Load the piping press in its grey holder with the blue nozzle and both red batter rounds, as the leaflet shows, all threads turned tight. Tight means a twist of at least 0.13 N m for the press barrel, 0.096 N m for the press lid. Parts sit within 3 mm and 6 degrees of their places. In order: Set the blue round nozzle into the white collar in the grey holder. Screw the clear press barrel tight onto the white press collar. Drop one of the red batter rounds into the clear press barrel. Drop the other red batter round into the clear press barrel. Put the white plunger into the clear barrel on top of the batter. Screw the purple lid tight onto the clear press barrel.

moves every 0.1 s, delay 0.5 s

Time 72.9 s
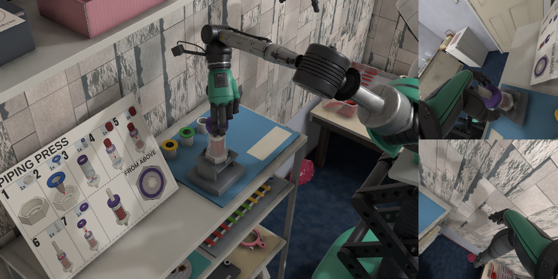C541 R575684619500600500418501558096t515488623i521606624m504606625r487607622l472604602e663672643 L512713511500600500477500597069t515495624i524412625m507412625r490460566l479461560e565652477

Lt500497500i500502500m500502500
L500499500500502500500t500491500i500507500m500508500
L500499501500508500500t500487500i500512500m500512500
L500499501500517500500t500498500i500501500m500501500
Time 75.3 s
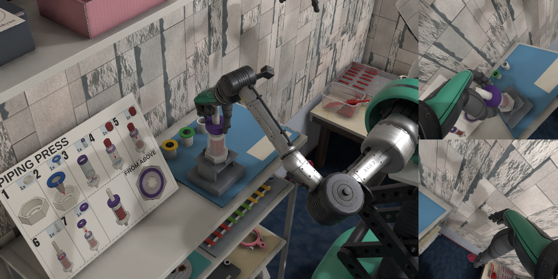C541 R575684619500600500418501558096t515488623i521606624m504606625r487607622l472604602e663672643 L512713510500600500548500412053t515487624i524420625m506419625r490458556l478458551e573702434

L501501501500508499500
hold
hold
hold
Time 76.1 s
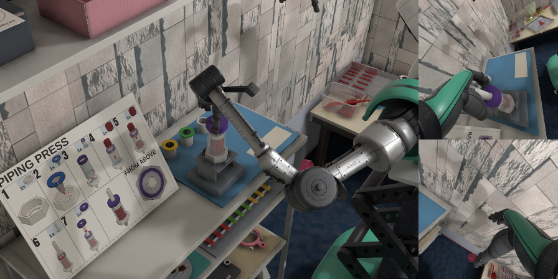C541 R575684619500600500418500558096t515488623i521606624m504606625r487607622l472604602e663672643 L512713510499600500491500400053t515488624i524420625m506419625r490458556l478458551e564709447

L500502499500485499500t500501500i500498500m500498500
L500501498500479500500t500501500i500497500m500497499
L500500498500475500500t500503500i500496500m500496500
L500499498500474500500t501506500i500494500m500495500r500502502l500501501
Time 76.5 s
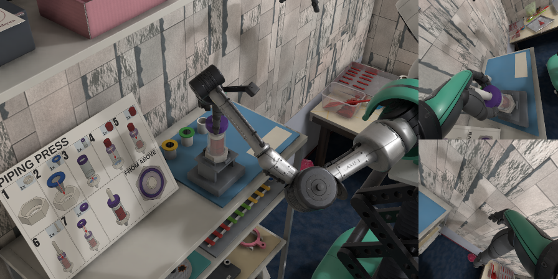C541 R575684619500600500418501558096t515488623i521606624m504606625r487607622l472604602e663672643 L512713511500600500493500400055t515489624i524420625m506419626r490458556l478458551e564709447

L500499499500474500500m500496500r500501506l501502505e516483481
L500499500500466500500t500502500i500497500r500501505l500501504e509505492
L500500500500454500500l501501506
L499500499500446500500r500500502
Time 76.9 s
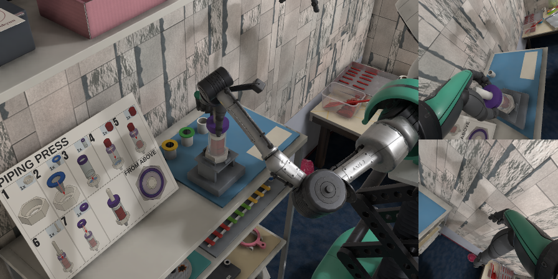C541 R575684619500600499418501558096t515488623i521606624m504606625r487607622l472604602e663672643 L512714510500600500520500402060t515492624i524417625m506416625r490458556l478458551e569705439

L500499499500443500500t500499500r500500502l501501504
L500498499500442500500r500500502l500500502e506425497
L500498499499442500500r500500502
L500499501500443500500r500500502e500410531
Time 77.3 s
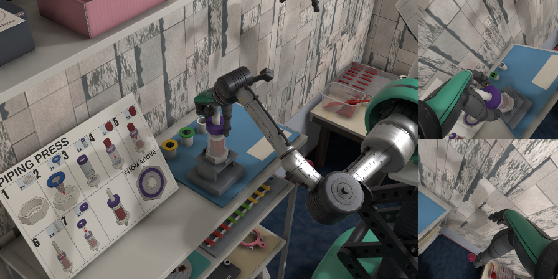C541 R575684619500600500418501558096t515488623i521606624m504606625r487607622l472604602e663672643 L512713511500600500566500424069t515496624i524412625m506412625r490460561l478460556e574705434

L499499500500443500500r500500502
L499499500500443500500
L499498500500443500500
L499498500500443500500
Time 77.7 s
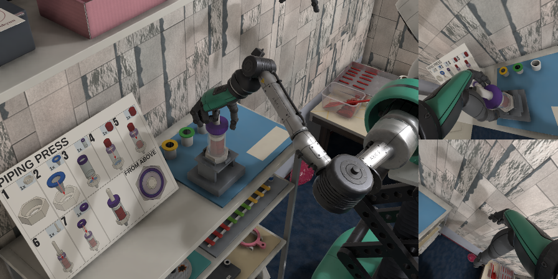C541 R575684619500600500418501558096t515488623i521606624m504606625r487607622l472604602e663672643 L512713510501600500600499498068t515495624i524412625m506412625r490460564l479461559e576678434

L499499500500443500500
L500499500500443499500
L499499499500443499500
L499499499499458500500
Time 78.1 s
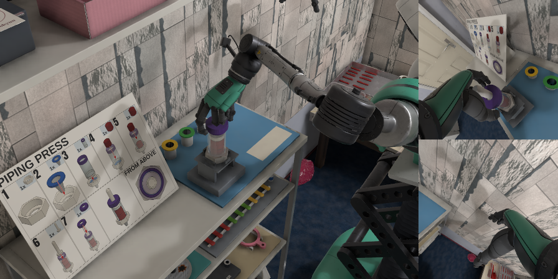C541 R575684619500600500418501558096t515488623i521606624m504606625r487607622l472604602e663672643 L512713511500600500569500572068t515495624i524412625m506412625r490460566l479461559e572655455

L500499499499481500500
hold
L501499499501500500500
L500500499
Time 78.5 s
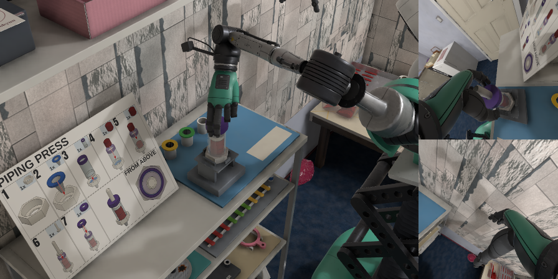C541 R575684619500600500418501558096t515488623i521606624m504606625r487607622l472604602e663672643 L512713511500600500492500600068t515495624i524412625m506412625r490460566l479461559e566652474

hold
Li500501500m500501500
Lt500494500i500507500m500506500
L500499500500501500500t500488500i500512500m500512500
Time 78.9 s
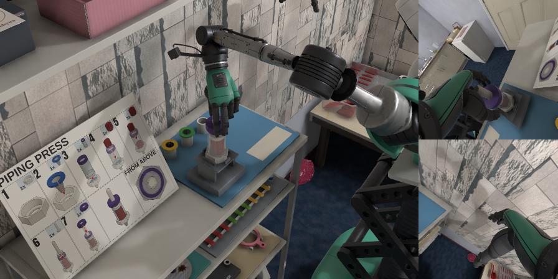C541 R575684619500600500418501558096t515488623i521606624m504606625r487607622l472604602e663672643 L512713511500600500475500597068t515495624i524412625m506412625r490460566l479461559e565653477

L500499500500505500500t500488500i500507500m500511500
L500499500500512500500t500496500i500505500m499500500
L500499500500526500500i499501500m500501499
L500500500500543500500t500493500i499503500m500504499r500500498l500500498
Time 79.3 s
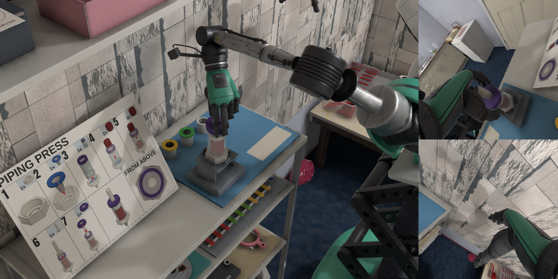C541 R575684619500600500418501558096t515488623i521606624m504606625r487607622l472604602e663672643 L512713511500600500476500597065t515494624i524414625m506414625r490460566l479461559e565653477

L501500500500553501500t500489499i499505500m500507499r500500497l501500497
L502500500501557501500m500506499r500500497
L501500500501557500500t500488499i500507499m500507499r500500497l501499498
L501500500500557500500r500500497l500500498
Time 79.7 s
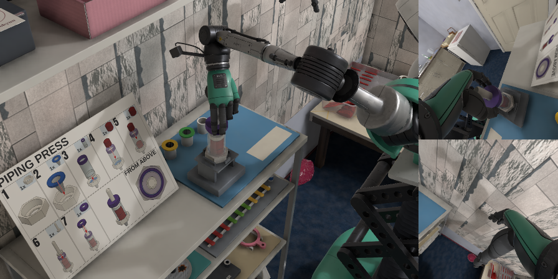C541 R575684619500600499418501558096t515488623i521606624m504606625r487607622l472604602e663672643 L511713511500600500495500600055t515489625i524420625m506418625r490460566l479461559e566652474

L501501500500556501500r500500497l500500498
L501501500501556501500m500506499r500500497l500500498
L501501499501557500500
L501502500500557500500t499488499r500499497l500499498
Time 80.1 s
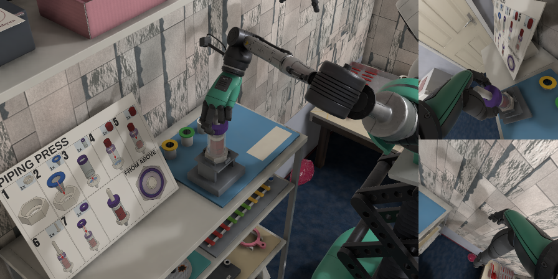C541 R575684619500600499418501558096t515488623i521606624m504606625r487607622l472604602e663672643 L512713511500600500569499573053t516488625i524420626m506419625r490460562l479460556e572654455

L501502501500557501500e494590494
L501502501500557500500
L500502499500552500500r499499499l500499498
L501502499500545501500
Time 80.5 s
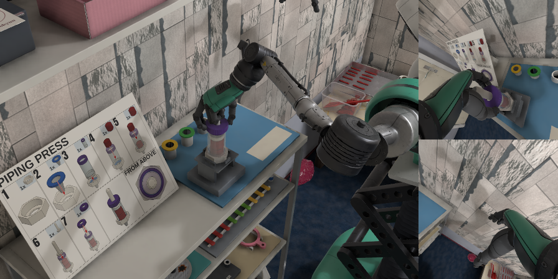C541 R575684619500600499418501558096t515488623i521606624m504606625r487607622l472604602e663672643 L512713510501600500600499499053t516488625i524421625m506420625r490460559l479460554e576678434

L501502499500539500500
L500502498500537499500t501488499r500498499e505443496
L499502496500537499500
L499502498500538500500
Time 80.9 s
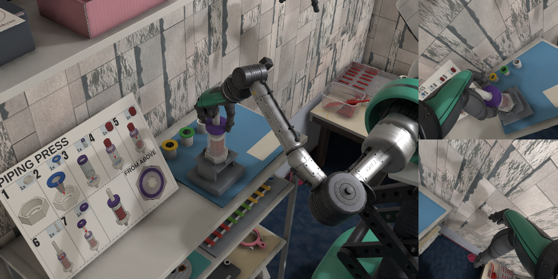C541 R575684619500600500418501558096t515488623i521606624m504606625r487607622l472604602e663672643 L512713511500600500568500427053t515488625i524421625m506420625r490459557l478459552e574703433

L499501500501529500500
L499502500501514500500
hold
L500501499
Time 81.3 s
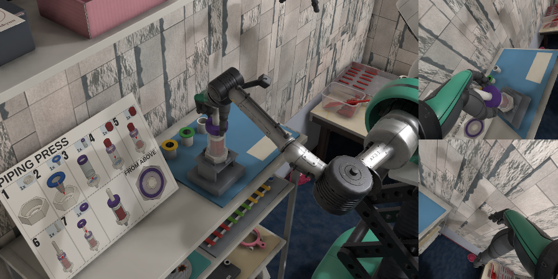C541 R575684619500600500418501558096t515488623i521606624m504606625r487607622l472604602e663672643 L513713510500600499518499402053t514488625i524421625m506419625r490457556l478458551e576684433

hold
hold
hold
hold
